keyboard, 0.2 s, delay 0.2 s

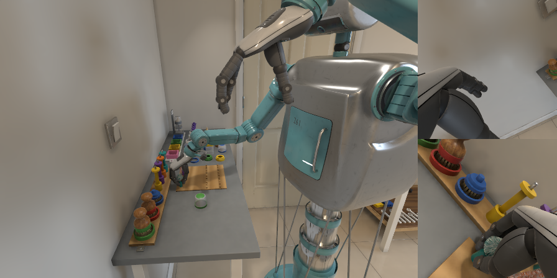R -158 539 843, 0 100 0, -98 0 -19, 7, tips 15 35 124, 24 56 126, 6 56 125. L 77 78 363, 0 100 0, 98 0 22, 96, tips 15 12 123, 21 -106 124, 4 -106 125. Base. Camera 570, -2 37 93, 100 5 0

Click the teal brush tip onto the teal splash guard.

R> r10 x7
